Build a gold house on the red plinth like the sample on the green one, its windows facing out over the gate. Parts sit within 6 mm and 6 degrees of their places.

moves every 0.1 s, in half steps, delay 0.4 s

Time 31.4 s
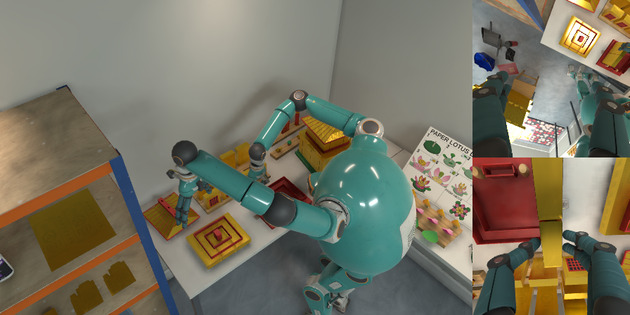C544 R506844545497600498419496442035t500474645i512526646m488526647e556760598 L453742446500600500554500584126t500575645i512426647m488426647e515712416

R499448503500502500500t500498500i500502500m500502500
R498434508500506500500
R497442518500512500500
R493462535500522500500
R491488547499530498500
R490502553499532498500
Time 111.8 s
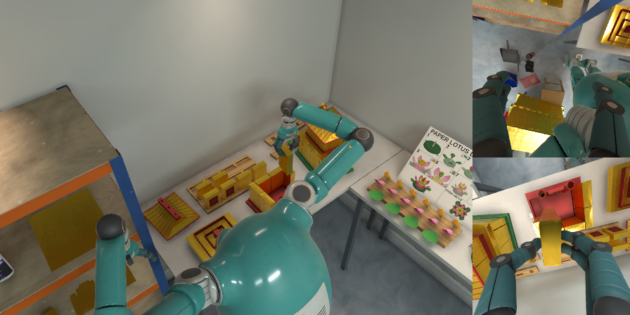C544 R541798560498600499409498458025t500478645i512521646m488520646e603749518 L406760401500600500574500567126t500575645i512426647m488426647e420727332

R507602500e497506507
R503592501502500499500e492500514
R502572499
R500548500
R500526500
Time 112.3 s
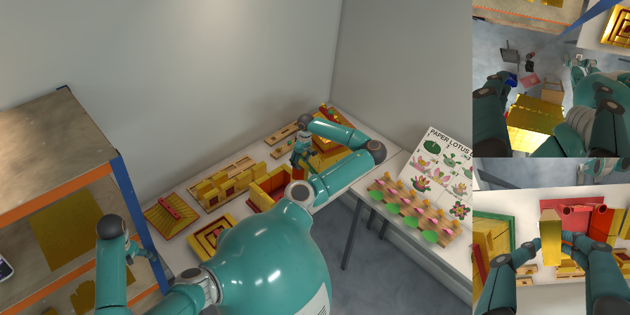C544 R556818557499600498419498441025t500478645i512521646m488520646e611754507 L406760401500600500574500567126t500575645i512426647m488426647e420727332

hold
hold
hold
R495500508501500502500
R491502512502498503500
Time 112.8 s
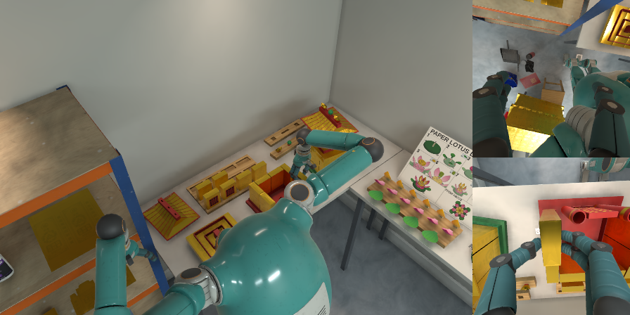C544 R556836557499600498419498441025t500478645i512521646m488520646e609753510 L406760401500600500574500567126t500575645i512426647m488426647e420727332

R493510509
R498520504
R500524500
R502526499
R502522499
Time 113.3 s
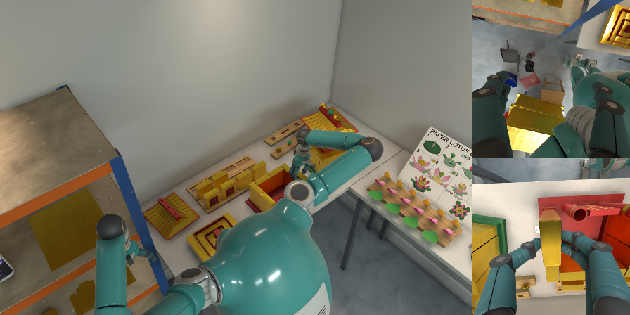C544 R555836559497600499420498441025t500478645i512521646m488520646e608753511 L406760401500600500574500567126t500575645i512426647m488426647e420727332

R501516502
R501510502
hold
hold
Rt500504499i500497500m500497499
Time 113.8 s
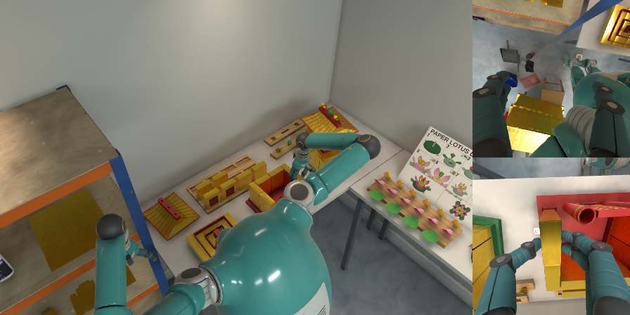C544 R555842559497600499420497440025t500478645i512521646m488520646e606752513 L406760401500600500574500567126t500575645i512426647m488426647e420727332

Rt500501500i500499500m500499500
Rt500498500i500502500m500502500
Rt500497500i500503500m500503500
Rt500496500i500504500m500504500
hold
Rt500497500i500503500m500503500
hold
R499488498m500502500
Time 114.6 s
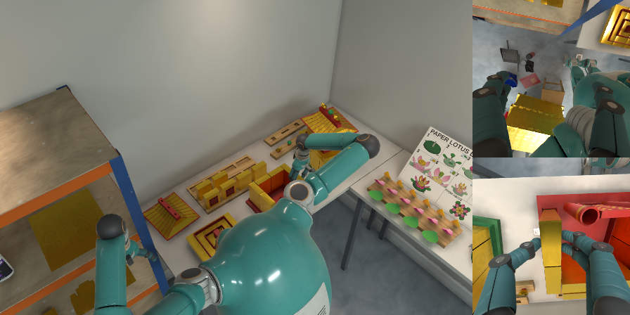C544 R555843559497600499420497440029t500476645i512522646m488522646e606752514 L406760401500600500574500567126t500575645i512426647m488426647e420727332

R499468498t500499500i500501500
R496452498
R490446494
R475456485
R454478469
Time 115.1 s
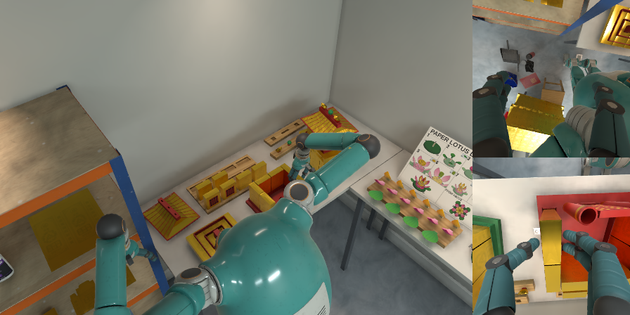C544 R555841559497600499420497440037t500473645i512526646m488526647e606752513 L406760401500600500574500567126t500575645i512426647m488426647e420727332

R432494457499500498500i500501500m500501500
R418502449499502498500
R410504442
R410502442
R410502442
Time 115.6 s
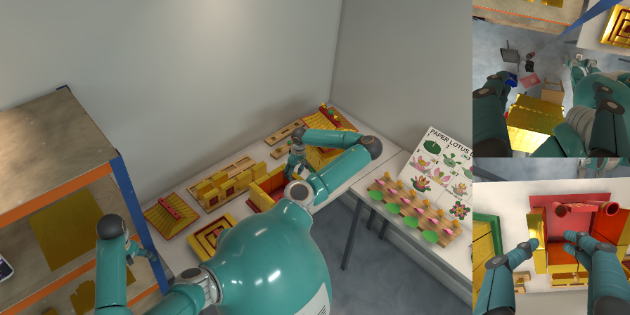C544 R547831554497600500420498441037t500472645i512527646m488527647e608751511 L406760401500600500574500567126t500575645i512426647m488426647e420727332

R407502441500502500500
R408504443499502498500
R408504443e396476564
R410502442500502500500e385478557
R411500444e382482547
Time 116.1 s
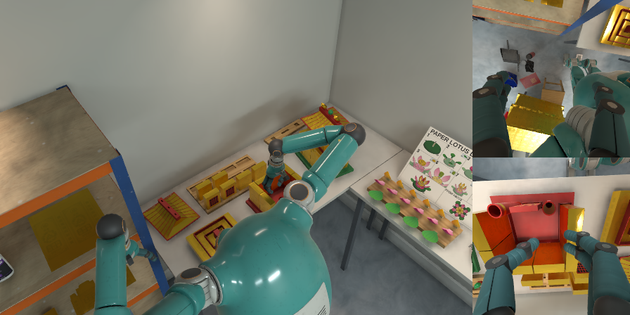C544 R522832538498600500419498441038t500472645i512528646m488528647e595748526 L406760401500600500574500567126t500575645i512426647m488426647e420727332

R411504444e373486536
R408504443500502500500
R408502443
R408502443
R408506443e374500491
